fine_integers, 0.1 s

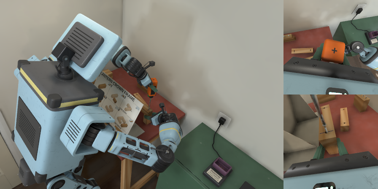R 512 -153 71, 1 87 -50, 100 -1 0, 38. L 525 -150 298, 57 -30 -77, -46 -89 1, 42. Base. Camera -239 -782 1072, 55 52 -65, 73 -67 8
51196,-15254,7098,-15951,-15757,-9184,3752,52468,-15032,29759,27276,-6571,9909,4172,0,0,0

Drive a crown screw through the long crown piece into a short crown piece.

51189,-15245,7110,-15918,-15769,-9169,123,52672,-15129,28461,27289,-6637,9886,3180,1,0,0
